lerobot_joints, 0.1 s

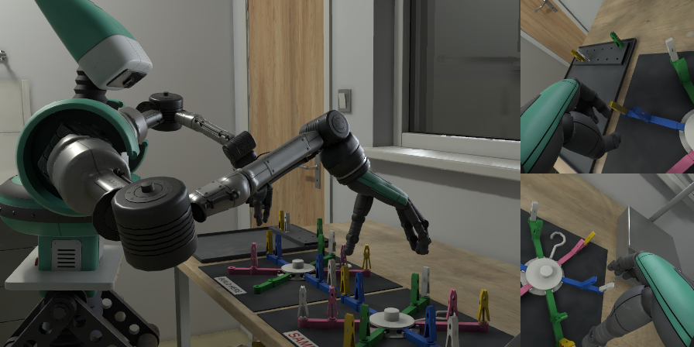R joints 61 65 -45 111 -120 79 -142, 524 -285 187, 0 0 -100, 100 0 0, 96, tips 15 -12 123, 21 106 124, 4 106 125, -13 107 122, -28 104 102. L joints 123 65 -125 132 63 -97 125, 403 290 124, 0 -1 -100, -50 -87 1, 13, tips 15 -27 124, 15 -67 126, 7 -43 74, -10 -40 66, -21 -39 59. Torso joints 303. Base. Camera 187 -1243 441, 14 98 -13, 99 -14 -2
{"right_j1.pos": 60.8, "right_j2.pos": 65.1, "right_j3.pos": -45.0, "right_j4.pos": 111.2, "right_j5.pos": -120.5, "right_j6.pos": 78.8, "right_j7.pos": -141.9, "right_grip.pos": 100, "right_thumb_x.pos": 14.9, "right_thumb_y.pos": -12.0, "right_thumb_z.pos": 123.1, "right_index_x.pos": 21.1, "right_index_y.pos": 105.6, "right_index_z.pos": 124.2, "right_middle_x.pos": 3.9, "right_middle_y.pos": 106.3, "right_middle_z.pos": 125.3, "right_ring_x.pos": -12.5, "right_ring_y.pos": 106.7, "right_ring_z.pos": 121.6, "right_little_x.pos": -28.2, "right_little_y.pos": 104.4, "right_little_z.pos": 102.2, "left_j1.pos": 122.8, "left_j2.pos": 65.1, "left_j3.pos": -125.3, "left_j4.pos": 131.5, "left_j5.pos": 62.9, "left_j6.pos": -96.6, "left_j7.pos": 124.8, "left_grip.pos": 13, "left_thumb_x.pos": 15.0, "left_thumb_y.pos": -27.1, "left_thumb_z.pos": 124.3, "left_index_x.pos": 14.8, "left_index_y.pos": -66.7, "left_index_z.pos": 125.6, "left_middle_x.pos": 6.7, "left_middle_y.pos": -43.3, "left_middle_z.pos": 74.1, "left_ring_x.pos": -9.7, "left_ring_y.pos": -40.2, "left_ring_z.pos": 66.0, "left_little_x.pos": -21.3, "left_little_y.pos": -38.7, "left_little_z.pos": 59.3, "t1.pos": 302.7, "forward.pos": 0.0, "left.pos": 0.0, "turn_left.pos": 0.0}

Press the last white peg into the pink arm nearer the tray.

{"right_j1.pos": 61.0, "right_j2.pos": 65.1, "right_j3.pos": -44.9, "right_j4.pos": 111.2, "right_j5.pos": -120.4, "right_j6.pos": 79.0, "right_j7.pos": -142.0, "right_grip.pos": 100, "right_thumb_x.pos": 14.9, "right_thumb_y.pos": -12.0, "right_thumb_z.pos": 123.1, "right_index_x.pos": 21.1, "right_index_y.pos": 105.6, "right_index_z.pos": 124.3, "right_middle_x.pos": 3.9, "right_middle_y.pos": 106.3, "right_middle_z.pos": 125.3, "right_ring_x.pos": -12.6, "right_ring_y.pos": 106.7, "right_ring_z.pos": 121.6, "right_little_x.pos": -28.2, "right_little_y.pos": 104.3, "right_little_z.pos": 102.2, "left_j1.pos": 121.6, "left_j2.pos": 77.5, "left_j3.pos": -123.7, "left_j4.pos": 128.9, "left_j5.pos": 54.0, "left_j6.pos": -89.3, "left_j7.pos": 103.6, "left_grip.pos": 14, "left_thumb_x.pos": 15.0, "left_thumb_y.pos": -26.3, "left_thumb_z.pos": 124.3, "left_index_x.pos": 14.6, "left_index_y.pos": -66.4, "left_index_z.pos": 125.6, "left_middle_x.pos": 6.6, "left_middle_y.pos": -43.4, "left_middle_z.pos": 74.4, "left_ring_x.pos": -9.8, "left_ring_y.pos": -40.1, "left_ring_z.pos": 65.6, "left_little_x.pos": -21.0, "left_little_y.pos": -38.7, "left_little_z.pos": 59.4, "t1.pos": 301.2, "forward.pos": 0.1, "left.pos": 0.0, "turn_left.pos": 0.0}
